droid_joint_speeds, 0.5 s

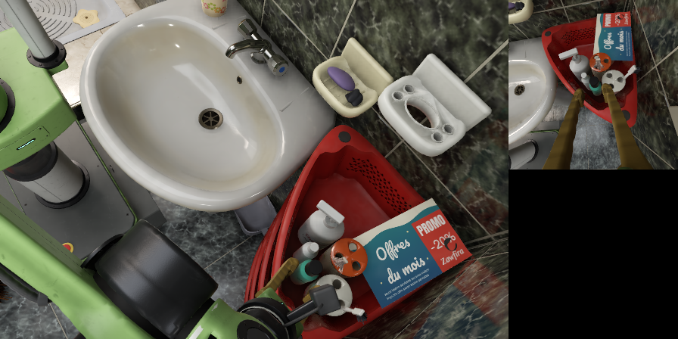R joints -16 29 117 34 83 98, 763 353 997, -5 57 -82, 100 9 1, 36. Torso joints 159. Camera 730 226 1540, -26 30 -92, 58 81 9

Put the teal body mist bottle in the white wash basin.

[-0.08, 0.11, 0.13, -0.01, -0.05, 0.06, 0.62, 0.000]
